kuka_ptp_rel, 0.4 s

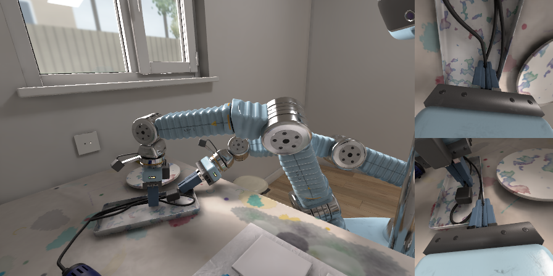R joints -81 78 5 36 33 31 133, 82 613 22, -27 85 -45, 95 30 0, 6. L joints 0 -23 -71 83 -26 75 -151, 14 691 21, 6 14 -99, 96 26 10, 6. Torso joints 254. Camera -481 493 348, 96 5 -28, 3 -100 -7

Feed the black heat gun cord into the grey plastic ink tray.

R: PTP_REL {A1 0.02, A2 -0.05, A3 0.03, A4 0.09, A5 0.01, A6 -0.04, A7 -0.04}
R: GRIP(6.8)
L: PTP_REL {A1 1.92, A2 -0.28, A3 1.82, A4 1.04, A5 1.63, A6 2.56, A7 2.10}
L: GRIP(4.8)
